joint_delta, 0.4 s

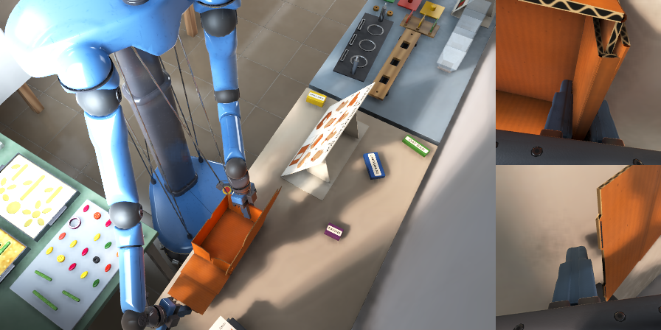R joints 36 33 42 36 -90 -52, 542 -393 39, 17 59 -79, -25 80 55, 0. L joints -36 -6 100 -8 -71 56, 426 3 34, 39 -11 -91, -27 93 -23, 16. Torso joints 714. Base. Camera 897 -392 1507, -37 32 -87, 68 73 -2

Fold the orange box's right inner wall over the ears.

R479460618510429570540 L482526476469455509484 B500500500
